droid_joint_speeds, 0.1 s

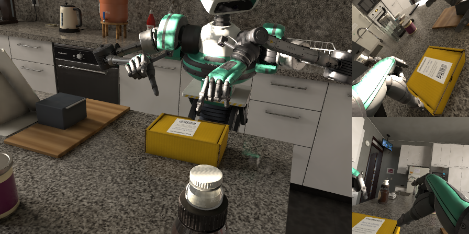R joints 41 66 -43 138 164 37 -72, 514 -94 191, 67 59 -45, 62 -12 78, 66, tips 15 -9 124, 15 101 125, 7 44 74, -10 40 66, -22 39 60. L joints 97 55 -73 116 74 -68 33, 518 108 152, 9 -5 -99, -86 49 -10, 71, tips 15 11 123, 15 -106 124, 7 -44 75, -10 -40 66, -21 -39 59. Torso joints 228. Base. Camera 1342 289 474, -86 -31 -40, -36 93 5

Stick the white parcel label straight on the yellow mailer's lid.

[0.01, -0.01, -0.01, 0.00, 0.01, 0.01, -0.01, 0.26, 0.000, 0.000, 0.000, 0.000, 0.000, 0.000, 0.000, 0.000, 0.000, 0.000, 0.000, 0.000, 0.000, 0.000, 0.000, -0.23, 0.80, 0.36, -0.07, 0.87, 0.48, -1.32, 0.25, 0.000, 0.000, 0.000, 0.000, 0.000, 0.000, 0.000, 0.000, 0.000, 0.000, 0.000, 0.000, 0.000, 0.000, 0.000, 0.000, 0.000, 0.000, 0.00]
